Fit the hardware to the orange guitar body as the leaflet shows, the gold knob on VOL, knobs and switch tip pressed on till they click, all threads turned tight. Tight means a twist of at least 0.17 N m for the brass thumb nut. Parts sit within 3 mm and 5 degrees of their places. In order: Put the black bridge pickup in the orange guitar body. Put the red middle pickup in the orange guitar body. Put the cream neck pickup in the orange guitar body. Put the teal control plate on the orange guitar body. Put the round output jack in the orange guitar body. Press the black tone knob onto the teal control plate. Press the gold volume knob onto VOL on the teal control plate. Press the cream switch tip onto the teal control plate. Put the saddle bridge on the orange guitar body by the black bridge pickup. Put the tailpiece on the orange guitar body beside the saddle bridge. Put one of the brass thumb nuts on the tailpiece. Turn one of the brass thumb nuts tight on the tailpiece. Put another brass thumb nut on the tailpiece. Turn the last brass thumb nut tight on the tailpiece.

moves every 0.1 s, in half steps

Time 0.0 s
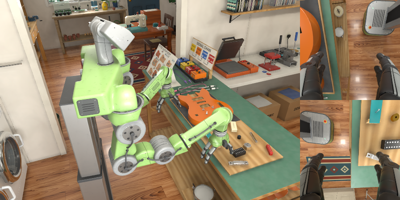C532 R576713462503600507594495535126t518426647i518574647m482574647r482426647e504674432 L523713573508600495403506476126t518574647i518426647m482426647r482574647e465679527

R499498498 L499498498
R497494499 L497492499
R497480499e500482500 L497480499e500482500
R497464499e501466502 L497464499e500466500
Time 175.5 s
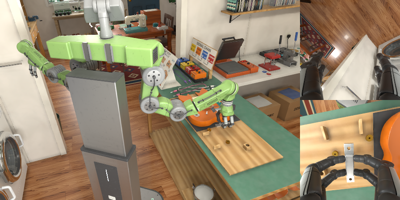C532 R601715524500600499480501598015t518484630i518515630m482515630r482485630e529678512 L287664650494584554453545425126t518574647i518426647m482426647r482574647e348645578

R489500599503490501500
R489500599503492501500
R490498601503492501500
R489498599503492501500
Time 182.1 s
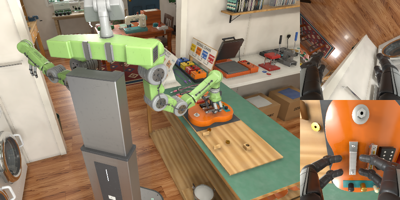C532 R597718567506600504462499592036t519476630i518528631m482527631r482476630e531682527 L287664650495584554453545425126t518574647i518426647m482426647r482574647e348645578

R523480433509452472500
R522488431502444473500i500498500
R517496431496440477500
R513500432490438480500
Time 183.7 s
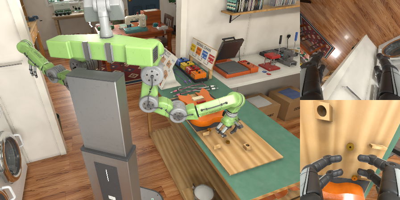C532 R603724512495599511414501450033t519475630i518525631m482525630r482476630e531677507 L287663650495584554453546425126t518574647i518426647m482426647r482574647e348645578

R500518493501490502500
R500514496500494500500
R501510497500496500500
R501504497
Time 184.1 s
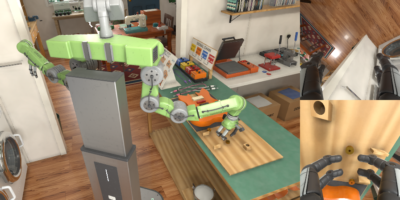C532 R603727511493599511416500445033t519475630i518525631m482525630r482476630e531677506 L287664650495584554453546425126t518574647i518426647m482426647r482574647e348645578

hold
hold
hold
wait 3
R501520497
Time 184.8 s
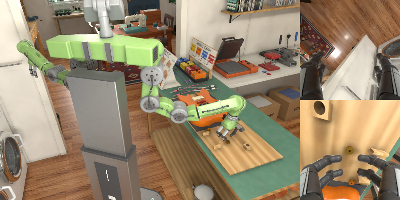C532 R603727511493599511417500445033t519475630i518525631m482525630r482476630e531677506 L287664650495584554453546425126t518574647i518426647m482426647r482574647e348645578

R502538496501500502500
R502540496
R502532496
R501518497
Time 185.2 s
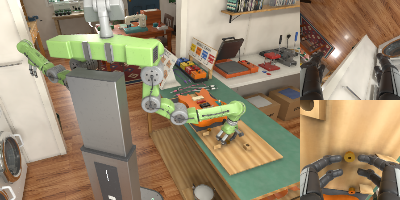C532 R603736510492599512417499445033t519475630i518525631m482525630r482476630e532680506 L287664650495584554453546425126t518574647i518426647m482426647r482574647e348645578

hold
hold
hold
hold
Rt500504500i500495500m500495500r500505500
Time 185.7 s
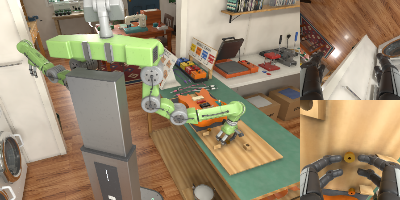C532 R603735510492599512417500445033t519475630i518525631m482525630r482476630e531681506 L287664650495584554453546425126t518574647i518426647m482426647r482574647e348645578

hold
Rt500504500i500495500m500495500r500505500
Rt500503500i500495500m500495500r500505500
Ri500495500m500495500r500505500
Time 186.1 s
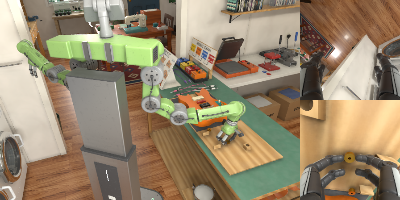C532 R603735510492599512417500445023t519480631i518519631m482519630r482481630e531681506 L287664650495584554453546425126t518574647i518426647m482426647r482574647e348645578

Rt500503500i500499500m500495500r500505500
Rt500498500i500501500m500495500r500505500
Rm500495500r500505500
Rm500495500r500505500
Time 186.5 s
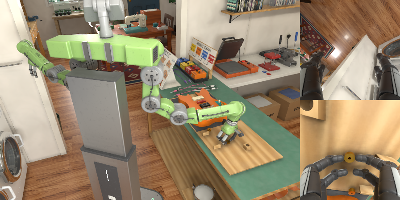C532 R603735510492599512417500445024t519479631i518519631m482513630r482487630e531681506 L287664650495584554453546425126t518574647i518426647m482426647r482574647e348645578

Rm500495500r500505500
Rm500495500r500505500
Rm500495500r500505500
Rt500504499i500498499m500499499r500501499
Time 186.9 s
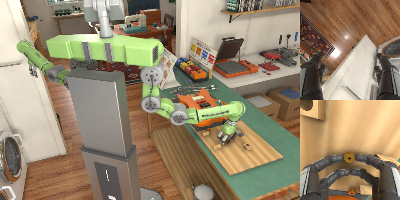C532 R603735510492599512417500445025t519479631i518519631m482507631r482493631e531681506 L287664650495584554453546425126t518574647i518426647m482426647r482574647e348645578

Rt500509497i500490495m500493495r500507495
Rt500514494i500483491m500486490r500514490
Rt500515492i500479488m500482487r500518487
hold
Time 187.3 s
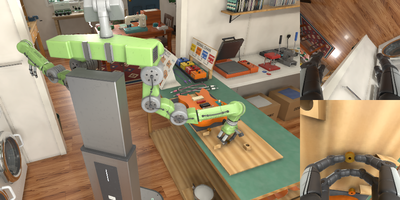C532 R603735510492599512417500445019t519483630i518518630m482506629r482494629e531681506 L287664650495584554453546425126t518574647i518426647m482426647r482574647e348645578

Ri500478488m500482488r500518488
hold
hold
R501490497
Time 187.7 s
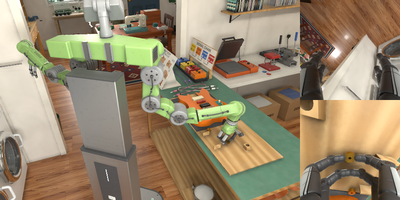C532 R603735510492599512417500445018t519483630i518517630m482505629r482495629e531681506 L287664650495584554453546425126t518574647i518426647m482426647r482574647e348645578

R502476499500498500500
R501454502499490498500
R497436507499478498500
R495422524499458498500
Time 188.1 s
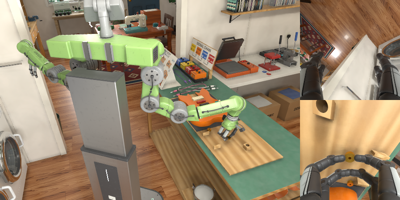C532 R603726511493599510421501438018t519483630i518517631m482505629r482495629e531677507 L287663650494584554453545425126t518574647i518426647m482426647r482574647e348645578

R493418544498440497500
R495436561498430497500
R495458573498426497500
R497480576497426499500
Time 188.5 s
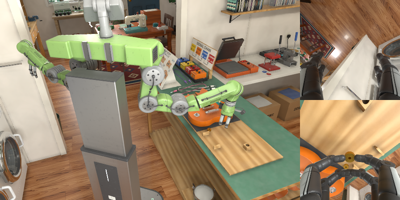C532 R601712524492600504460501408018t519483630i518517631m482505629r482495629e532667512 L286664650494584554453546425126t518574647i518426647m482426647r482574647e348645578

R497492574497428499500
R501498572498428501500
R501498572499428503500
R503498575499428503500
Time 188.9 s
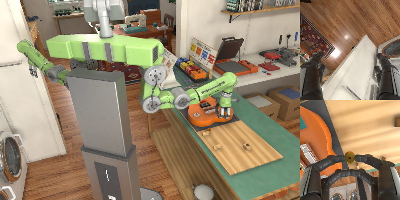C532 R601711540491600497515498401018t519483630i518517631m482505629r482495629e534662519 L287664650494584554453545425126t518574647i518426647m482426647r482574647e348645578

R505498579499430503500
R505500583499432503500
R505500583500436504500
R505500571500450504500
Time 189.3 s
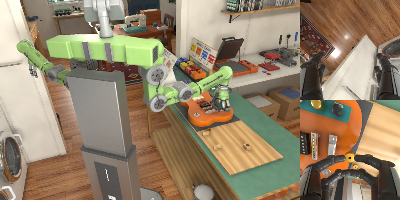C532 R601711558491599491562498422018t519483630i518517631m482505629r482495629e539657529 L287664650495584554453545425126t518574647i518426647m482426647r482574647e348645578

R505500555501466502500
R504502537503480501500
R502502522503490501500
R501500513502494499500
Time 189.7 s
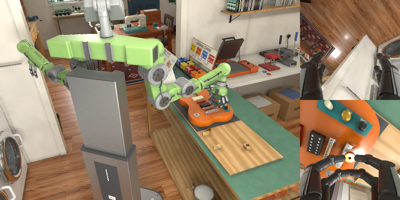C532 R602712568491599489575500434018t519483630i518517631m482505629r482495629e542655534 L287664650495584554453545425126t518574647i518426647m482426647r482574647e348645578

R501500506500496500500
R501500502
R502502499502500499500
Re500484500
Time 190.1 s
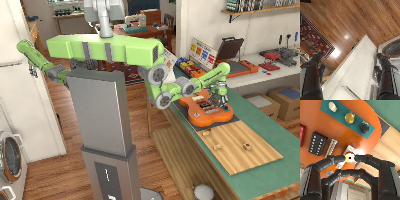C532 R602712569491599489577500436018t519483630i518517631m482505629r482495629e542655535 L287664650495584554453546425126t518574647i518426647m482426647r482574647e348645578

hold
hold
hold
hold
R501502497
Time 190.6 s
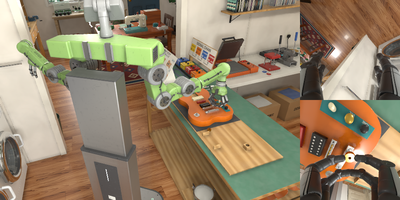C532 R602712569492599489577500436018t519483630i518517631m482505629r482495629e542654535 L287664650495584554453546425126t518574647i518426647m482426647r482574647e348645578

R501506497
R501510497
R501510497
R501510497
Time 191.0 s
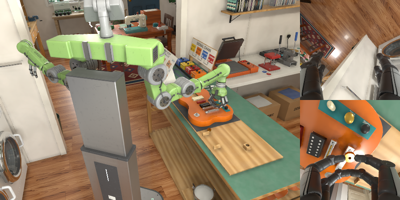C532 R602714569491599489577500436018t519483630i518517631m482505629r482495629e542655535 L287664650495584554453545425126t518574647i518426647m482426647r482574647e348645578

R501512497
R501512497
R501510497
R501510497
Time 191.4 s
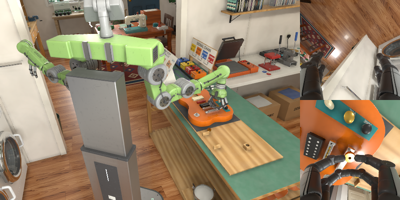C532 R602716569492599489577500436018t519483630i518517631m482505629r482495629e542656535 L287664650495584554453546425126t518574647i518426647m482426647r482574647e348645578

R501510497
R501510497
R501510497
R501508497
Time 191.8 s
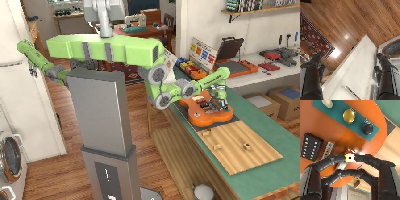C532 R602719569492599489577499436018t519483630i518517631m482505629r482495629e542658535 L287664650495584554453546425126t518574647i518426647m482426647r482574647e348645578

R501506497
R501500497
hold
hold
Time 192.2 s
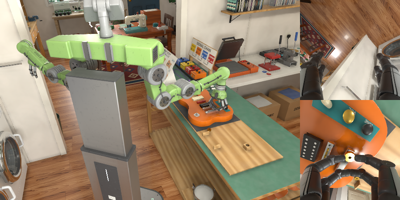C532 R602719569492599490577500436018t519483630i518517631m482505629r482495629e542658535 L287664650495584554453546425126t518574647i518426647m482426647r482574647e348645578

hold
hold
hold
R497500499501512502500t499514491i501478486m500482488r500518487
R497500502501530502500
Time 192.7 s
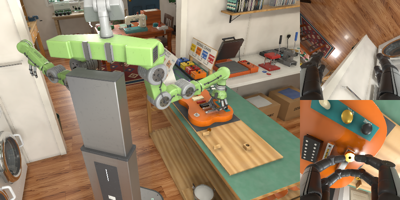C532 R602719569491599490572500431018t518483630i518517631m482505629r482495629e542658535 L287664650495584554453545425126t518574647i518426647m482426647r482574647e348645578

R493502504500552500500
R492502507500572500500
R493502511501590502500
R494502513501602502500
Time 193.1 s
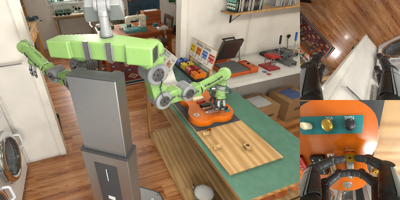C532 R601719572487599497522500402018t517483630i518517631m482505629r482495629e543661534 L287664650495584554453546425126t518574647i518426647m482426647r482574647e348645578

R498504515501608502500
R500504516500608500500
R503502517500608500500
R506502515501608502500
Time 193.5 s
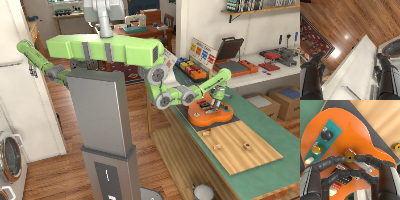C532 R602719575489599507444500417018t517483630i518517631m482505629r482495629e543667533 L287663650495584554453546425126t518574647i518426647m482426647r482574647e348645578

R511502514501608502500
R512504512500608500500
R515502510502610499500
R516502507502610499500
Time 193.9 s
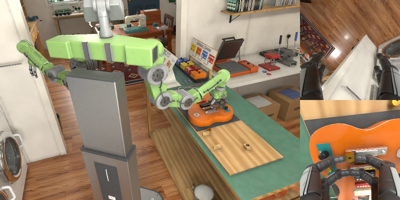C532 R605719577498599513401500485018t517483630i518517631m482505629r482495629e541674532 L287664650495584554453546425126t518574647i518426647m482426647r482574647e348645578

R518502503502608499500
R518504499502608499500
R517504497500608500500
R516504493500608500500
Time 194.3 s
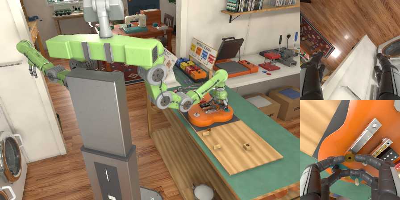C532 R608719576509599510421500562018t517483630i518517631m482505629r482495629e540678532 L286664650495584554453546425126t518574647i518426647m482426647r482574647e348645578

R514504489502608499500
R513502487502610499500
R510504485500610500500
R507504484500608500500
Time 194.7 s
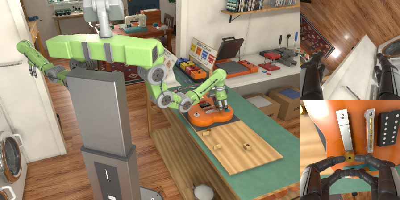C532 R610719573514599501492500600018t517483630i518517630m482505629r482495629e539679533 L286664650495584554453546425126t518574647i518426647m482426647r482574647e348645578

R503504482500608500500
R499502482499610498500
R495502484499610498500
R494504485500608500500
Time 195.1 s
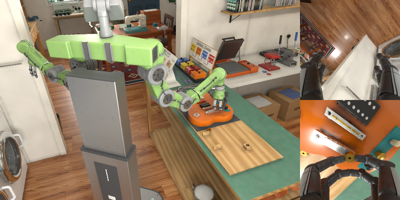C532 R609719570511599491567500574018t517483630i518517630m482505629r482495629e540679535 L286664650495584554453546425126t518574647i518426647m482426647r482574647e348645578

R490504487500610500500
R488502488500608500500
R489504493498592501500
R490502494498570501500
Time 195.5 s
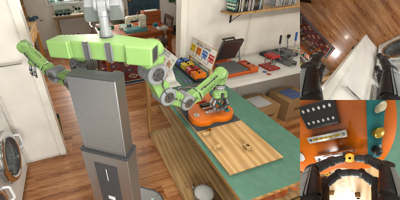C532 R606719568501599486599500511018t517483630i518517630m482505629r482495629e543678536 L286664650495584554453546425126t518574647i518426647m482426647r482574647e348645578

R495502496500540500500t501515492i499478487r500519487
Ri499478487
Ri499478487
Ri498478486m500482487
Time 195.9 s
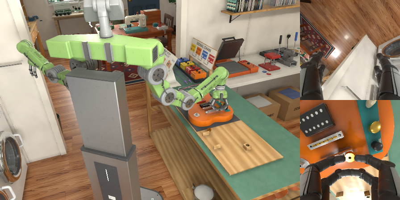C532 R605719568500599487600500499018t518483630i518517631m482505629r482495629e543678536 L286664650495584554453546425126t518574647i518426647m482426647r482574647e348645578

Rt501511494i499482491m500486491r500515491
Rt500504498i500493497m500495497r500505497
R501504497t500499500i500501500m500500501r500500501
Rm500501500r500499500
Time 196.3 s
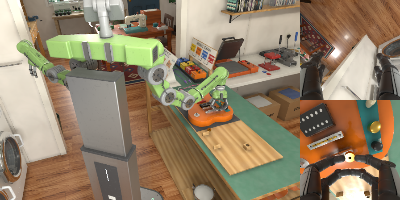C532 R605719568500599487600500499020t518482630i518518631m482506630r482494631e543678536 L286664650495584554453546425126t518574647i518426647m482426647r482574647e348645578

Rt500498500i500502500m500501499r500499499
Rt500497500i500502500m500502499r500498499
Rt500494500i500506500m500507500r500493500
Rt500491500i500511500m500515501r500484501
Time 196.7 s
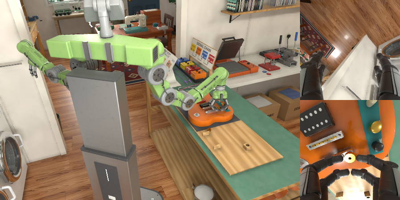C532 R605720568500599486600500499029t518477630i518523631m482511630r482489630e543678536 L287664650495584554453545425126t518574647i518426647m482426647r482574647e348645578

Rt500495501i500508500m500514501
Rt500501500i500502500
Rt500503500i500497500r500496500
Ri500496500m500502500
